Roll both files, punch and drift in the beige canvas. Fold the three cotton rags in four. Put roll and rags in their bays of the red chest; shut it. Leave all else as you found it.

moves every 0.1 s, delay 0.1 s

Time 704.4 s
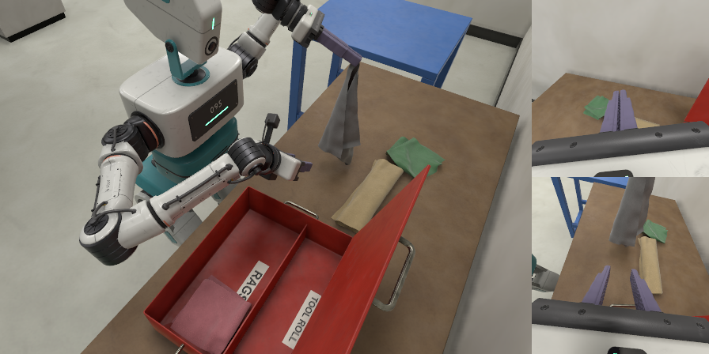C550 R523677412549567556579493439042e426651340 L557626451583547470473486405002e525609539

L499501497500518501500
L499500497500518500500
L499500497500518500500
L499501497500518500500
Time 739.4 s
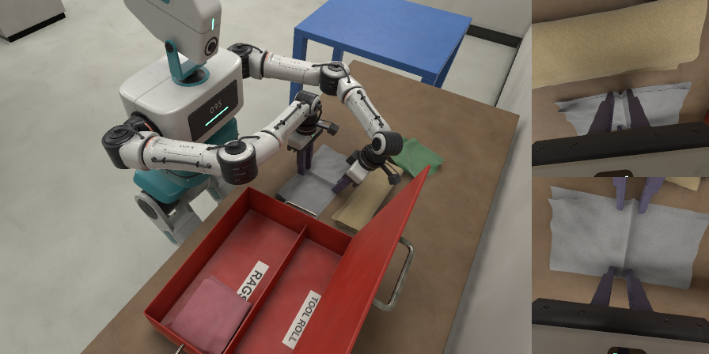C550 R532727450506600496440500420025e484655392 L557726431470593521440499420026e552663488

hold
R501501500500500500500
hold
R500501500500500500494 L500503501501500500494
hold
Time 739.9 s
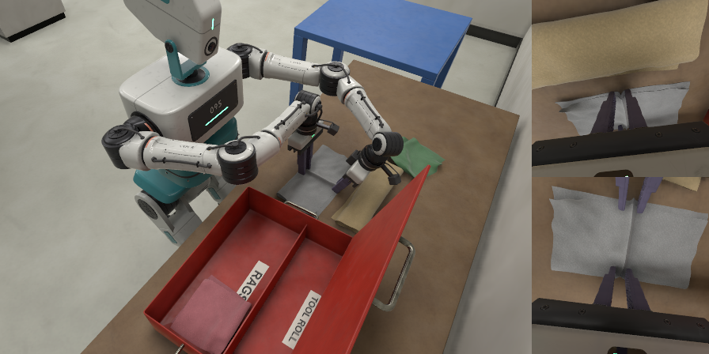C550 R532727450505600496440500420021e484655392 L557726431470593522440499420020e551663487

hold
hold
R500500500500500500494 L501503501500500499494
hold
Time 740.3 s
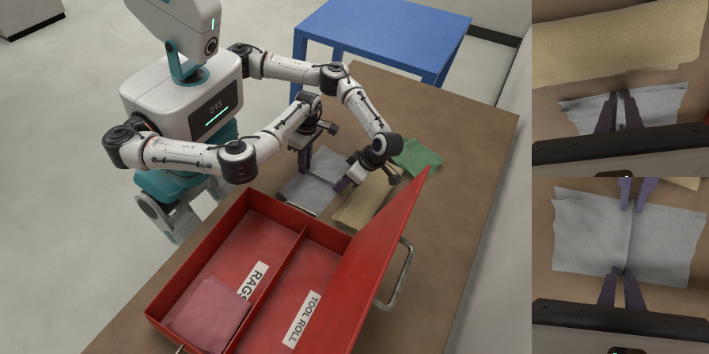C550 R532727450505600496440500420008e484655392 L557726431470593522440499420007e551664487

R501500500 L501502501
hold
R500500500500500500495 L501502501501500500495
R500500500
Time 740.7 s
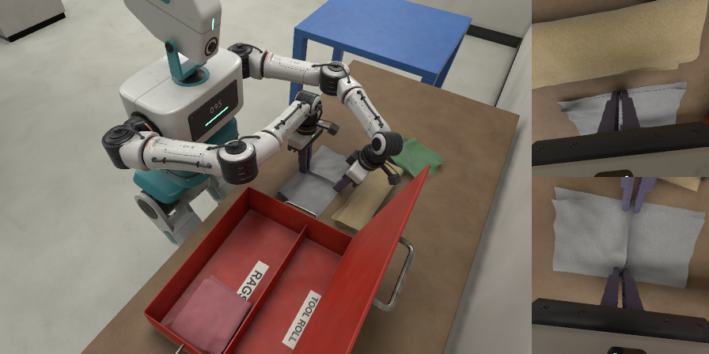C550 R532727450505600496440500420002e484655392 L557726431470593522440500420004e552663487

L500502500
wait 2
R500500500 L500501500
R500499500
hold
R500497500 L500499500
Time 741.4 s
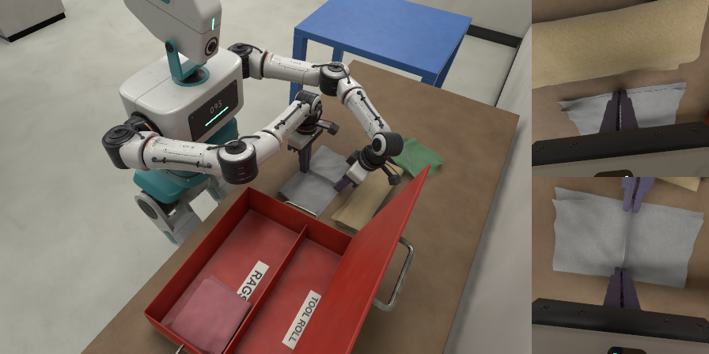C550 R532727450506600496440500420002e484655392 L557726431470593522440500420004e551663487

R500494500 L500495500
R500490500 L500490500
R500486500 L500486500
R500484500 L500484500
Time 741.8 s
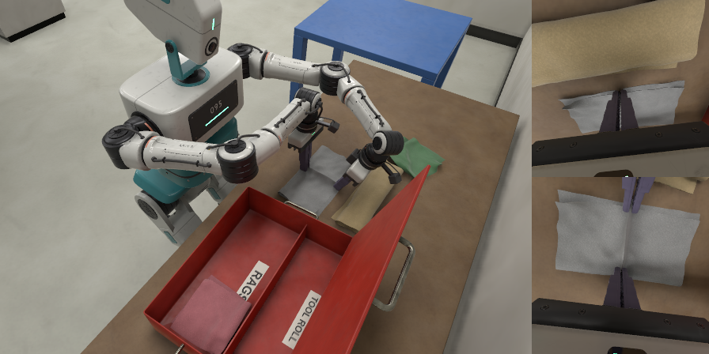C550 R532724450506600496440500420002e484654392 L557724431470593523440500420004e551662487

R500483500 L500482500e499488499
R500484500 L500483500e498485501
R500488500 L500487500e498487501
R500492500 L501492500e498491500
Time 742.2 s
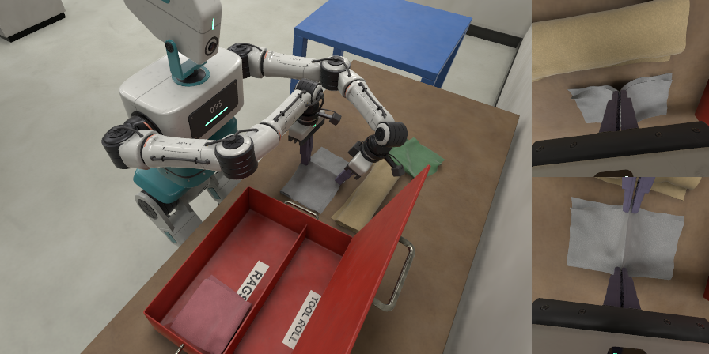C550 R532717450506600496440500420002e483650392 L557717432470593522440500420004e551658487

L501496500e499496500
hold
hold
hold
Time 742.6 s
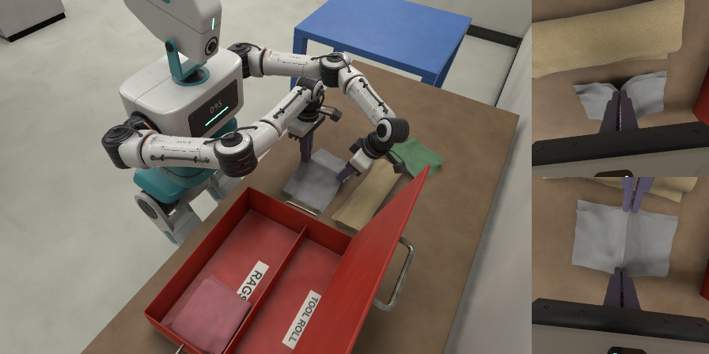C550 R532714450506600496440500420002e483649393 L557714431470593522440500420004e551655487

R500500500
R500495500 L500495500
R500485500 L500486500500499500500
R500477500500499500500 L500477500e497486501
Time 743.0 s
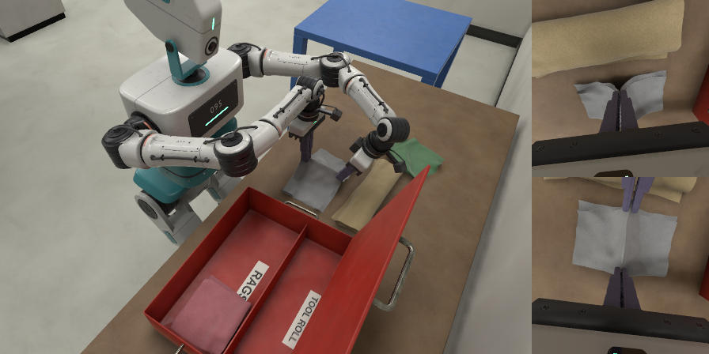C550 R532713450506600496440500420002e483649393 L557713432470593522440500420004e551655487

R500473500 L500472501500499500500e496481499
R500471499500499500500 L500470501500499500500e495480498
R499470500500498500500 L501470501e493479497
R499470499 L500470500500499500500e492479496
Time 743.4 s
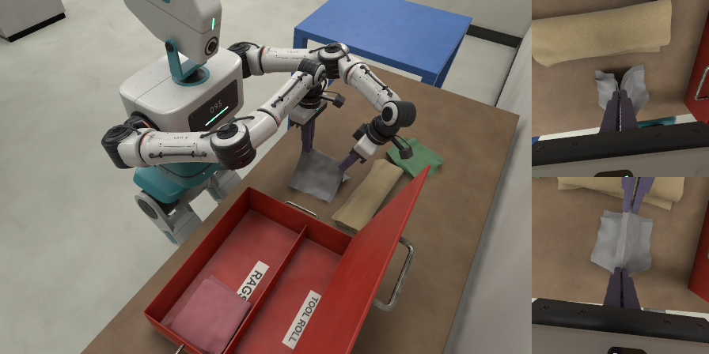C550 R532701450506600496442500419002e482643394 L557700432470593521442500419004e549648486

R499470499 L500471500e491478495
R499472499499495501500 L500472501500495500500e491477499
R498474497499488501500e494483504 L498473500499489501500e494482504
R495474495498485500500e490478500 L497474500498485501500e498486510
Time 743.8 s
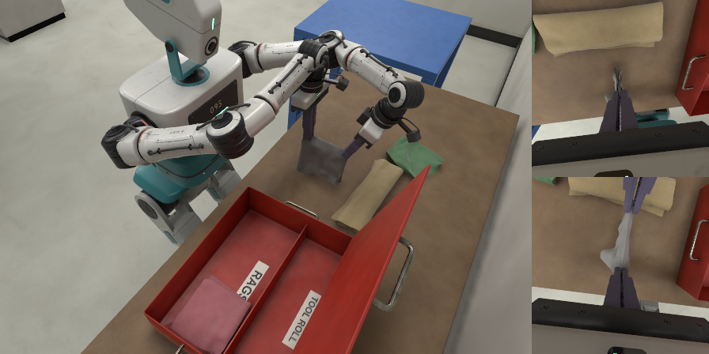C550 R531688449505600496447499415002e480637396 L557687432468593519447500415004e545638485

R493474491498484500500e489478497 L496474502498483501500
R491474488498483501500e487478495 L494474503499483501500
R489475486498483501500e486481492 L494474503499483501500
R487476484498483501500e485484489 L493476504498483500500
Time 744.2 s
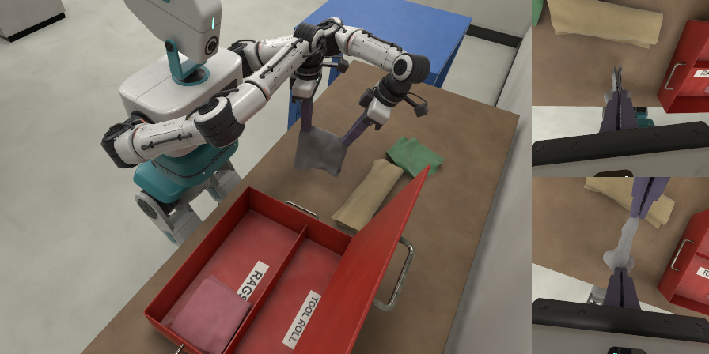C550 R528676445506600494470497405002e475627395 L555676433464593508470497405004e545632491

R486478483498484501500e484484488 L491478505498483500500
R485481482498484501500e484486485 L491480505498484501500
R484484480498483501500e483487484 L491484505498484501500
R483487479498483501500e481488482 L489487503498483501500
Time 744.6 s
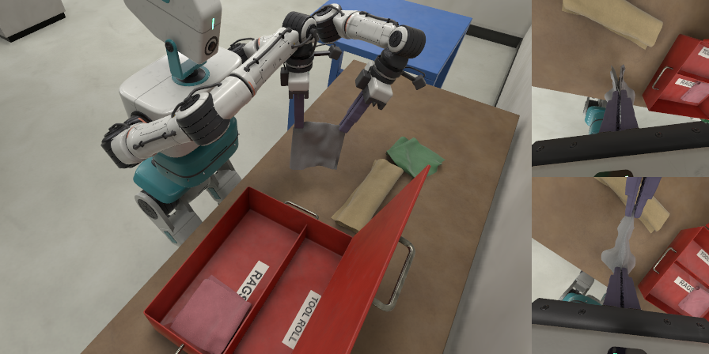C550 R521667437507600493496494400002e468620389 L551666435463593496495494400004e545627501

R481489478498483500500e480491479 L485489500498483501500
R479490474498483500500e475490476 L479490496499483500500
R475491470498483500500e473493472 L472491491499483499500
R472491467498484500500e471499469 L466492486498483499500
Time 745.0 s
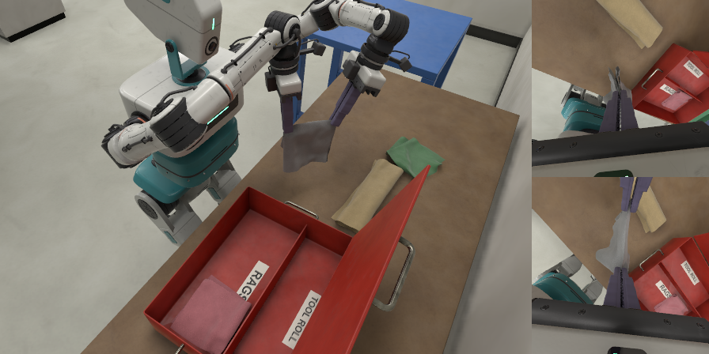C550 R513662426510599493522491403002e458616379 L543662434466593484521491403004e544623511

R470493465498484500500e465498470 L462492483498482500500
R469494465498483501500e463500470 L459493481498482500500
R468494465498483500500e465505470 L457494478498483500500e491487501
R469496465498483500500e461505474 L458496477498483500500e489487497
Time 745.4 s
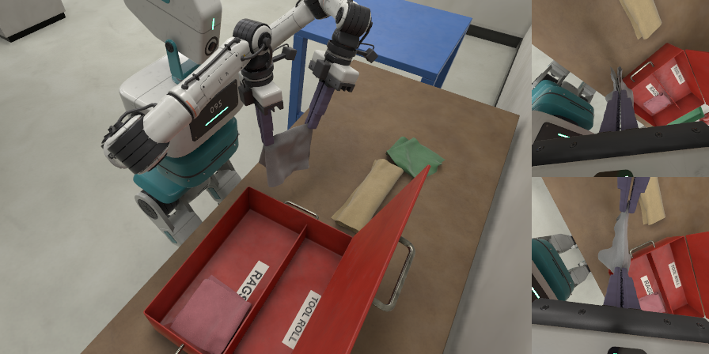C550 R499659411513599493546488412002e443615365 L526659426473593473546488412004e539617517

R470497465498483500500e462508477 L461497478498483500500e485483495
R471498468498485500500e466513478 L463498480498485500500e483483492
R471500470499490501500e465511482 L464500480499490500500e489489485
R471501469499493501500e461510486 L464501478499493500500e491492479
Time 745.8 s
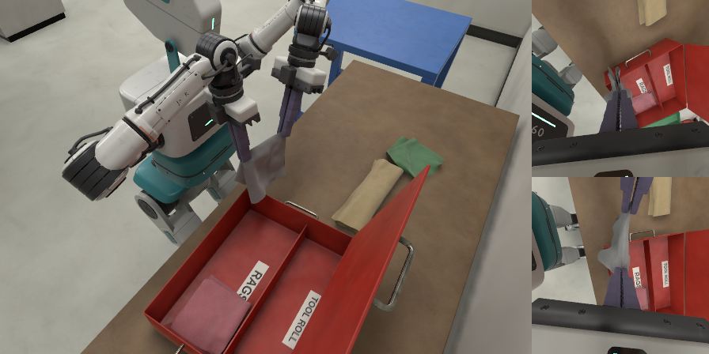C550 R486658396515599494565486426002e426619354 L508658417481592466565486426004e533610514

R470502469499493500500e462514486 L463502476499493500500e486489477
R468503469499493500500e465520486 L462503476500493500500e483489474
R468503470500494500500e466522488 L462503475500493500500
R470504471500494501500 L464504475499493500500e482494471
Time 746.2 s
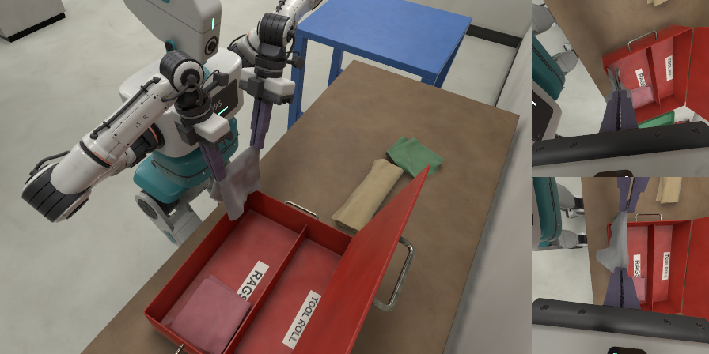C550 R474659384516599495572485432002e409626347 L494658408485592464572485432004e527605503

R471504472499494501500 L465503476499494500500e484497471
R473503474499494500500 L467503477499494501500
R475503477499493500500e469515500 L470503478499493500500
R478503480499493500500e469508505 L474503482499493500500
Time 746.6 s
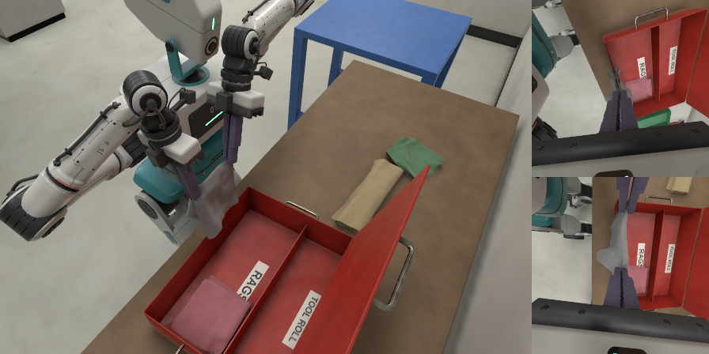C550 R459661370517598497579484441002e395637344 L476660396489592462579485441004e518603490

R482502483499493500500e474505506 L478502486499493500500e485500483
R488501489500495500500e483504505 L486501490499495500500e493503486
R495501495e493502502 L495501495
L499500499
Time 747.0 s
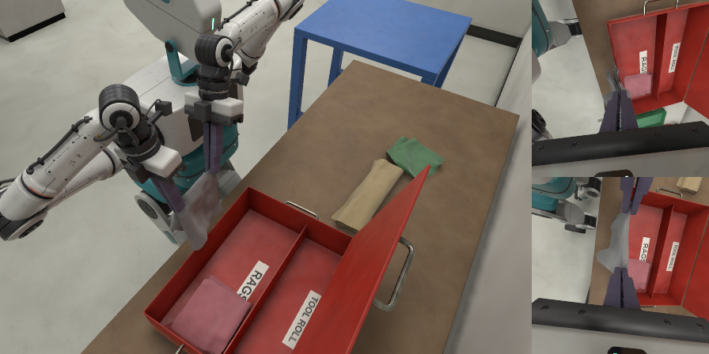C550 R452661364518598498584484448002e384640346 L468661390493592461584484448004e510602482

hold
hold
L500500500500499500500
hold
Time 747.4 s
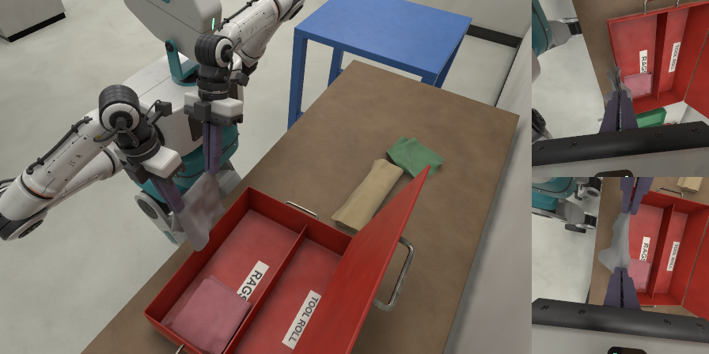C550 R452662364517598498584484448002e383640346 L468661390493592461584484448004e510602482

hold
hold
hold
hold
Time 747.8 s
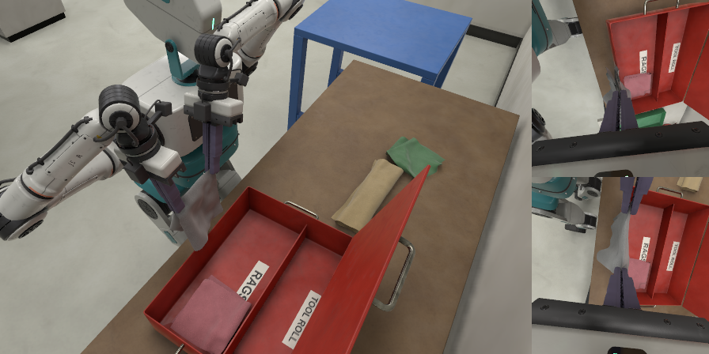C550 R452662364517598498584484448002e383640346 L468661390493592461584484448004e510602482

hold
R494500501e494501502 L494501502
R487501503e487501505 L487502503
R482503504e483502507 L482502504
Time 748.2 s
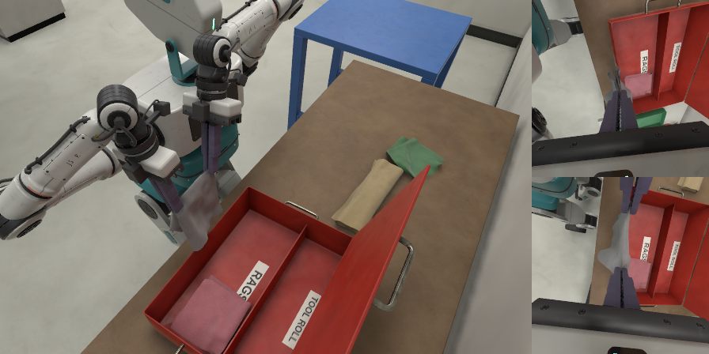C550 R451662365517598498584484447002e382640346 L467662391493592461584484448004e510602482

R482504504e483504507 L482503504
R485505503e486505506 L485505503
R488506500e488505505 L488507500
R492514497 L492514497
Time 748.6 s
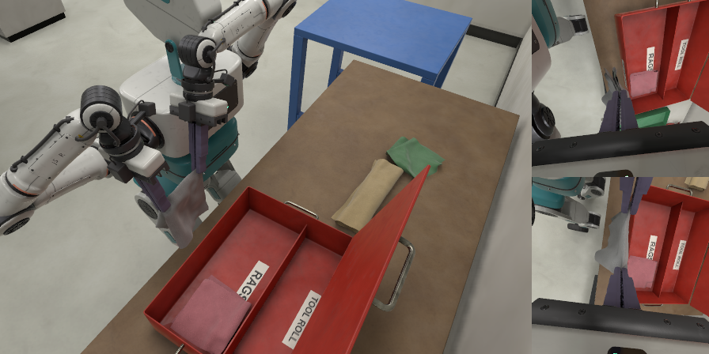C550 R443664366518598498584484448002e375642349 L459663392493592460584484448004e506600481

R496522494 L496522494
R499526493 L500527493
R502525493 L503525493
R507518493499500501500e503510496 L507517493500500501500e503505494
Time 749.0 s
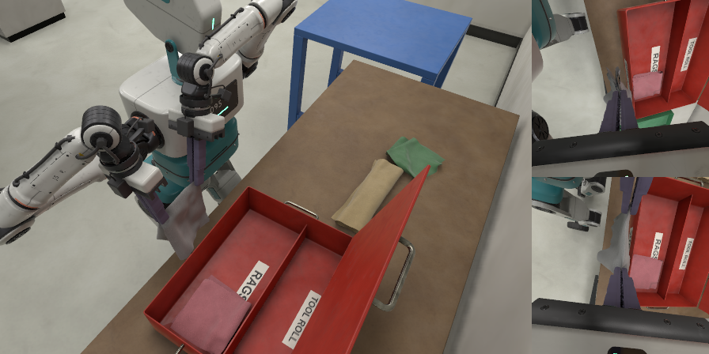C550 R442672364518598498584484448002e372650349 L458672390493592461584484448004e505602478

R512509492500500501500e508500496 L513509492
R517505490e510495496 L518505490500500501500
R520504488500500501500 L520505488
R521506487 L520506487501500501500
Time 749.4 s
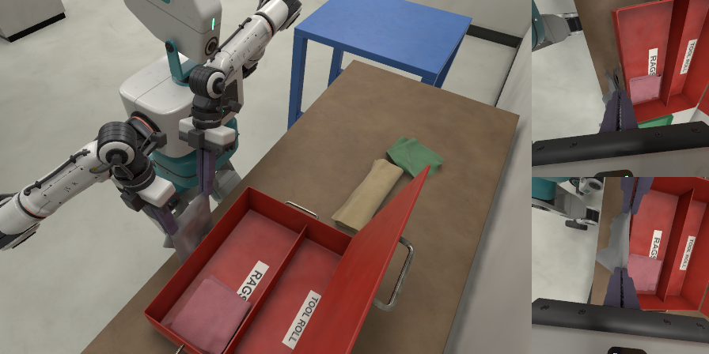C550 R448678359516599499584486448002e374651347 L464677386492592461584486448004e508605475

R521508487500500500500 L521508488
R521510487501500500500 L522510487500499501500
R522511487 L521511487e509510494
R522514487 L522514487e506509494
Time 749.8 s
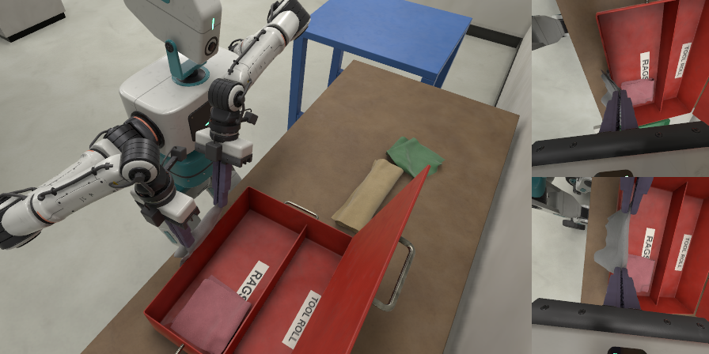C550 R457681354514599500584488447002e380647345 L473681380490592462584488448004e514610472

R521517487498500498500 L521517487499500498500
R521520488 L521520487498500498500
R521523488499500498500 L521523488498500498500
R520527488499500498500e506502497 L520526488499500498500
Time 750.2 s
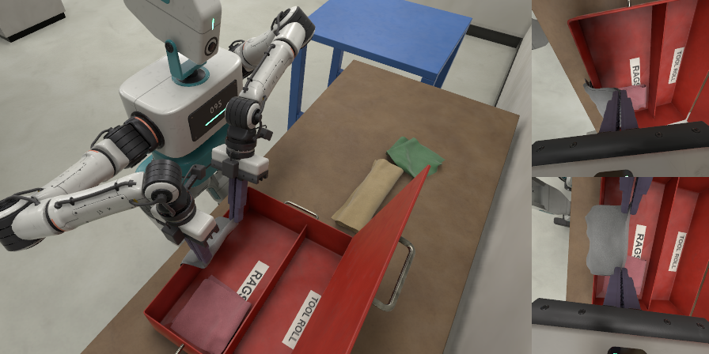C550 R467690348515599498584486447002e384646344 L483689374492592461584485448004e517615469

R518529488499500498500e505500498 L518529488499499498500
R517530489499499498500 L517530489
R516529491 L517530490e505515491
R515528492 L515529491500500500500e505516491
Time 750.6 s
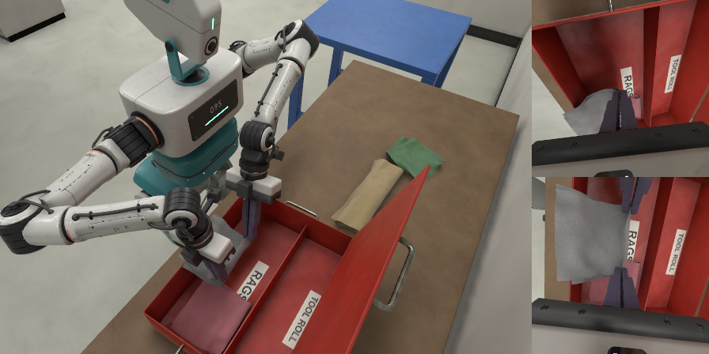C550 R475703343518598498584484448002e388646343 L491702369494591460584483448004e520621465

R513527492500500501500 L512526493500500501500e506516492
R511525493 L511524494501500502500e506517492
R511523493501500501500 L512523494
R511520493501500502500 L511521493501500502500
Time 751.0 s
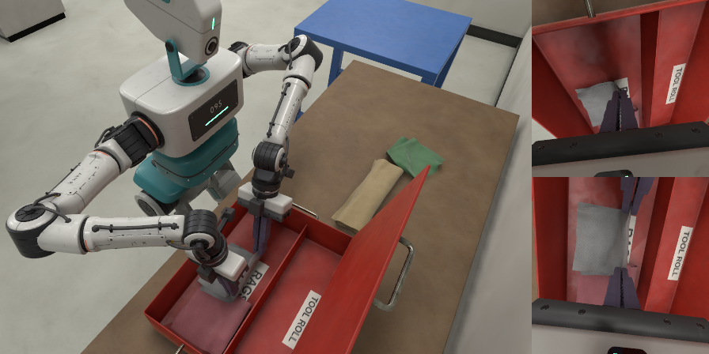C550 R480714340516599498584485448002e394647341 L497714366492592461584485448004e522629461

R511517494501500502500 L510518493501499502500
R510514495501500501500 L510514494501499502500
R507511495501500501500 L508511496
R504507497 L505506498
